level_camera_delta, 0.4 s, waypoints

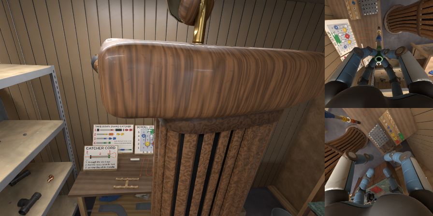R 346 341 1072, 0 100 0, 98 0 17, 49, tips 0 -34 179, 35 0 179, 0 34 179, -35 0 179. L 64 369 942, 0 100 0, 69 0 -72, 22, tips 0 21 178, 21 0 179, 0 -21 179, -21 0 179. Base. Camera 1127, 2 39 92, 100 -5 0

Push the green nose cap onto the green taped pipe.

R500501500500500500499i500500500m500500500r500500500 L500510500500500500485t499486492i480499488m500518490r521501488 B500501500
